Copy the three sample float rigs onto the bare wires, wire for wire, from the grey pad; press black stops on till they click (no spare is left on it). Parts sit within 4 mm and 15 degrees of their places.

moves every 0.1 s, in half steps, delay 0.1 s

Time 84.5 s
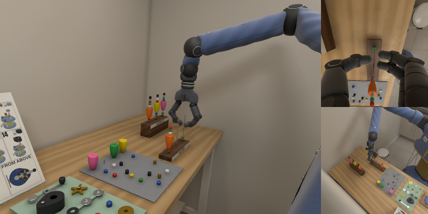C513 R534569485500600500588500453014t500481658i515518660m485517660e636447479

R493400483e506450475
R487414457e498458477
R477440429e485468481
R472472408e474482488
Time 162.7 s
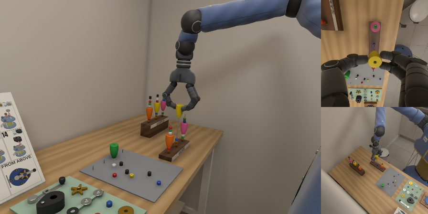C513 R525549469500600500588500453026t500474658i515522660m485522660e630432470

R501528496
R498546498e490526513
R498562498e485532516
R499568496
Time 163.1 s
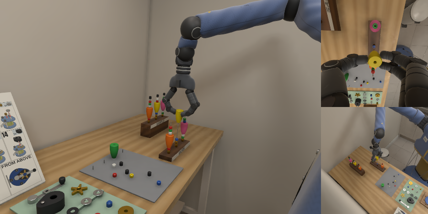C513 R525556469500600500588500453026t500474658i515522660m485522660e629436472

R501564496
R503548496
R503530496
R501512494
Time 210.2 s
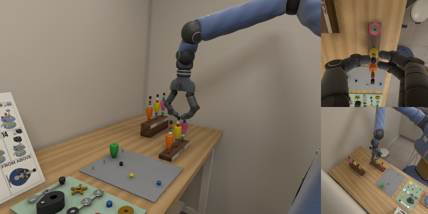C513 R526558471500600500588500452015t500480659i515518660m485518660e628430469

hold
R499498496
hold
hold
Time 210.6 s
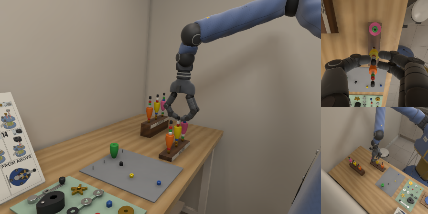C513 R526560471500600500588500452015t500480659i515518660m485518660e627431469

R500498498t500504499i500496500m500495499
Rt500505499i500495500
Rt500505500i500495500m500495500
Rt500499500i500495500m500495500
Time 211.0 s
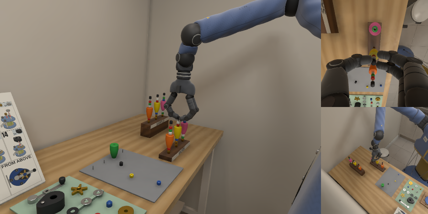C513 R526560471500600500588500452008t500483659i515514660m485514660e627431470

Ri500495500m500495500
Ri500495500m500501500
Rt500501500i500500499m500499500
Rt500503499i500500499m500498499
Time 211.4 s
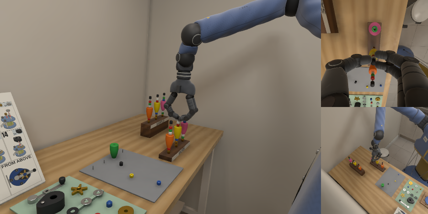C513 R527560471500600500588500452006t500482659i515509660m485513660e627431469

hold
R498496498
R499494496m500497499
R499492496
R500492498
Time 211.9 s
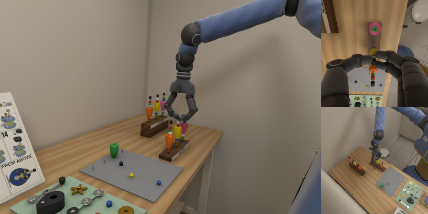C513 R526560471500600500588500452005t500483659i515510659m485512661e627431469

Rt500502499i500499500
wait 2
R499496496t500501499m500498499
Rt500499500i500501500m500499500
Rt500498500i500502500m500502500
Rt500497500i500504500m500503500
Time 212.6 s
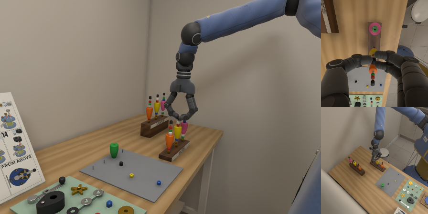C513 R526559471500600500588500452005t500483659i515509659m485512661e627431469

Rt500496500i500505500m500504500
Rt500498500i500506500m500505500
Rt500501500i500505501
Rt500501500m500502499
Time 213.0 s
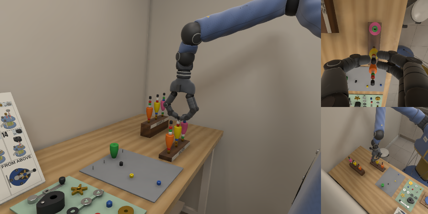C513 R526559471500600500588500452014t500479659i515515659m485517661e627431469

R500486498t500501500
R500468498i500501500
R486460486i500501500
R463462468
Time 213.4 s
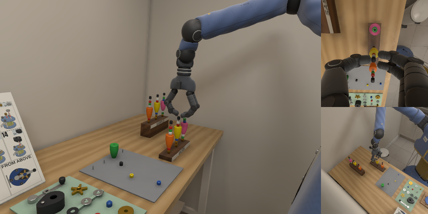C513 R526555471500600500588500452014t500480659i515517660m485518660e628429468

R439474450e444488483
R425490439e426494482
R418504432e417504485
R418512430e415512487
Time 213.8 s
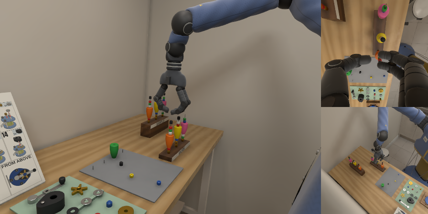C513 R513551460500600500588500452015t500481659i515518660m485518660e617426465

R420518431e415518487
R422524431e415522485
R422530433e415526485
R423536435
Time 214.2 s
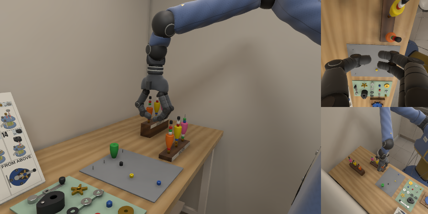C513 R495556446501600500588500452015t500481659i515518660m485518660e598428460

R427544438
R428552440
R436560445
R443572450e427552486
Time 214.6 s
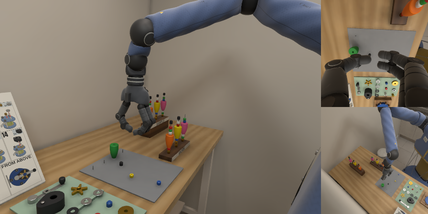C513 R479567433501600500588499452015t500481659i515518660m485518660e579436456

R456578461e437554490
R472578471e452556498
R484566485
R495548493
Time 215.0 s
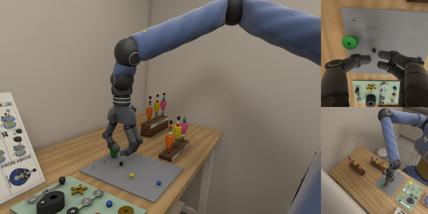C513 R470584426501600500588499452015t500481659i515518660m485518660e564447453

R501528496
hold
hold
hold
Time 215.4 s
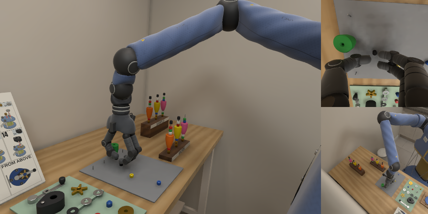C513 R470589426500600500588500452015t500481659i515518660m485518660e562452454

hold
R500508498
R500518498
R500522498
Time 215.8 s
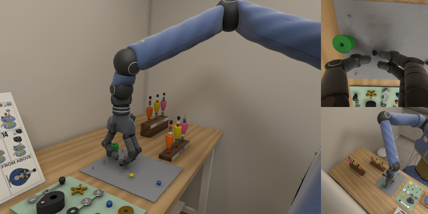C513 R470591426500600500588500452015t500481659i515518660m485518660e562452455

R500520498
R498516498
R498510498
hold
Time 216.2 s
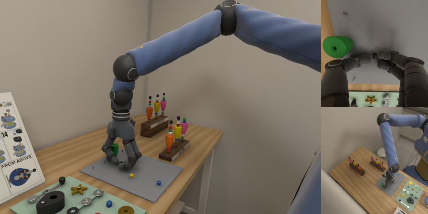C513 R470595426500600500588500452015t500481659i515518660m485518660e561456455

hold
Rt500504500i500496500m500496500
Rt500505500i500495500m500495500
Ri500495500m500495500
Rt500504500i500495500m500495500
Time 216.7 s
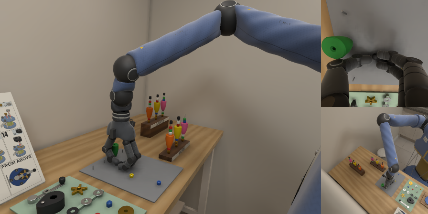C513 R470595426500600500588500452008t500484658i515514660m485515660e561456455

Rt500498500i500501500m500495500
Ri500501500m500495500
Rt500500499i500499499m500500499
Rt500502500m500501500
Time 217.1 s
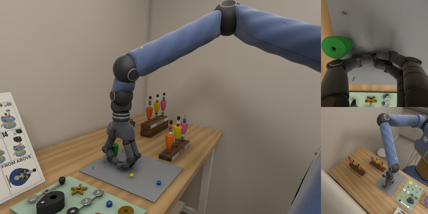C513 R470595426500600500588500452006t500483658i515514660m485509660e561456455

R501498496
R501490496i500498500
R500478498
R500456498
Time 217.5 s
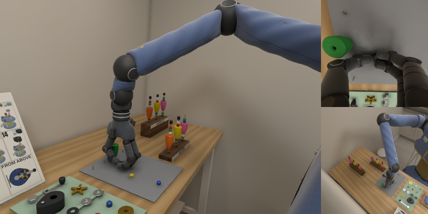C513 R470594426500600500588500452005t500485659i515514660m485510660e561456455

R502438500e515460492
R511418508e528448492
R520406517e541444496
R532404529e554444504
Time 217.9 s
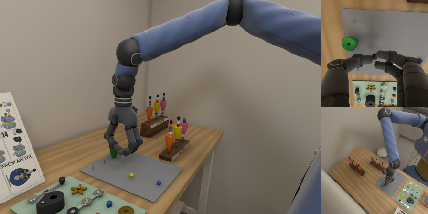C513 R472580427500600500588500452005t500485659i515514661m485510660e565447454

R542410539e561448510
R551422549e569454513
R558432554e573460514
R564442559
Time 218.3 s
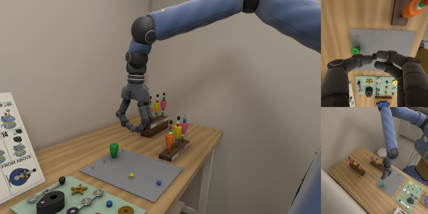C513 R482562437499600500588501452005t500485659i515514661m485510660e580434456

R567448561
R569456564
R573464566e576480516
R572470568e575482514
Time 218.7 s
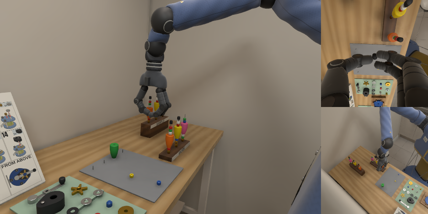C513 R497551451499600500588501452005t500485659i515514661m485510660e598428460

R574474568e574490516
R576480571e572494516
R576486571e571498513
R576492571e569502513
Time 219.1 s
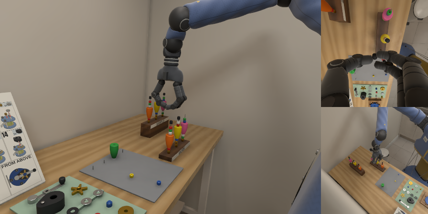C513 R514547467499600500588500452005t500485659i515514661m485510660e616424463

R574496568e565506514
R569504564e559510513
R558510554e551528522
R537518532e535544532
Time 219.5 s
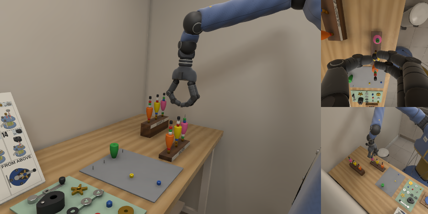C513 R530547482500600500588500452005t500485659i515514661m485510660e632425466

R518520515e514538527
R504514503
R499502496
hold
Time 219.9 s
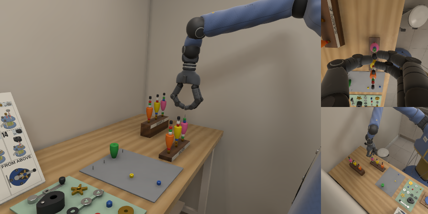C513 R533551486500600500588500452005t500485659i515514661m485510660e637431470

hold
R500514498
R500530498
R498532498
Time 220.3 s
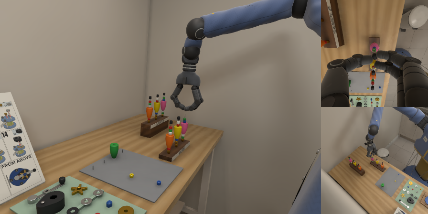C513 R534553485500600500588500452005t500485659i515514661m485510660e637432471

R499522496
R499514496
R501512496
hold
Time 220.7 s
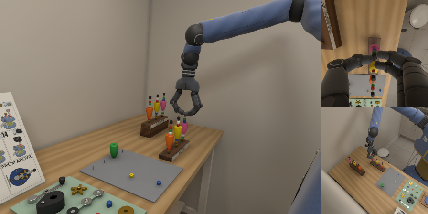C513 R533558485500600500588500452005t500485659i515514661m485510660e636435473

hold
hold
Ri500499500
Rt500500499i500499500
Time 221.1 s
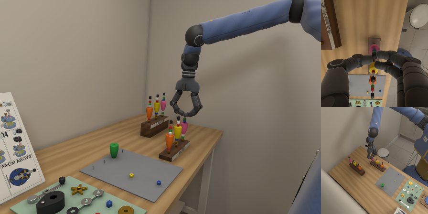C513 R534559485500600500588500452004t500485659i515513661m485510660e636436473

Rt500498500i500502500m500502500
Rt500497500i500503500m500503500
Rt500496500i500505500m500505500
Rt500496500
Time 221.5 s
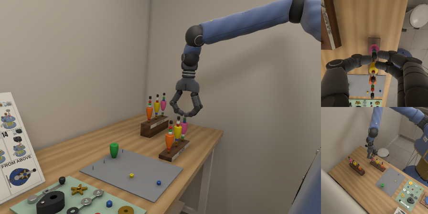C513 R534559485500600500588500452009t500482659i515515661m485512660e636436473

Rt500499500m500505500
hold
Ri500500499
hold
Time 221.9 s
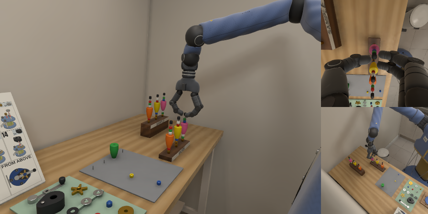C513 R534559485500600500588500452015t500480659i515518661m485518660e636436473

R498492498
R498482498
R501476496
R503472496
R509478495
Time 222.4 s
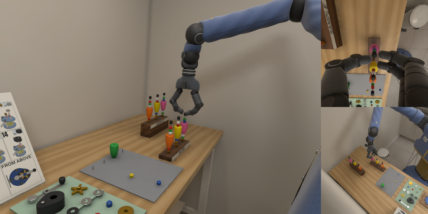C513 R534557485500600500588500452015t500480659i515518660m485518660e636435472

R521486495e521494497
R525496494e520498499
R517504495
R507512497
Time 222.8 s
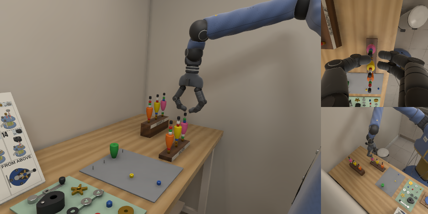C513 R537554485500600500588500452015t500480659i515518660m485518660e641433471

R500512498
R498512498
R501512496
R501514496t500498502
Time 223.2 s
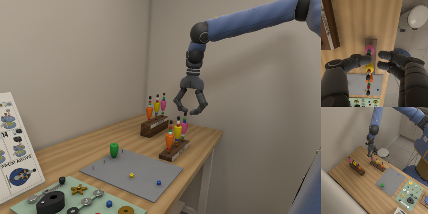C513 R538556485500600500588500452014t500482657i515518660m485518660e641434472

R503514496
R503514496t500497504
hold
R503506496t500497505
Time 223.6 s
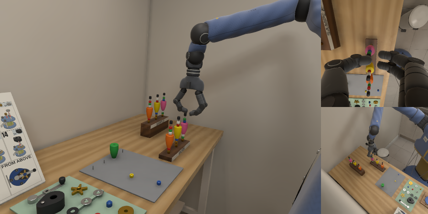C513 R538557485499600501588501452013t500482655i515518660m485518660e641435473

R503494496t500496506
R501486496t500496506
R492484497
R482484497
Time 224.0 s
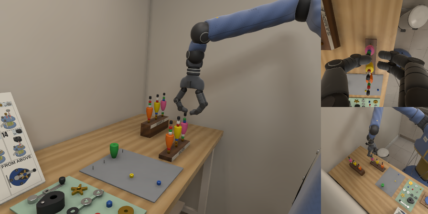C513 R538556485500600500588501452016t500480660i515518660m485518660e641434472

R476490498t500501498
R478500499t500502497
R488512498
R496518499e493510505
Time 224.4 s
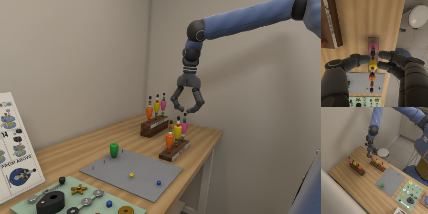C513 R534554485500600500588500452016t500479660i515518660m485518660e637434472

R500520498
R501516496
R501512496
R498508498
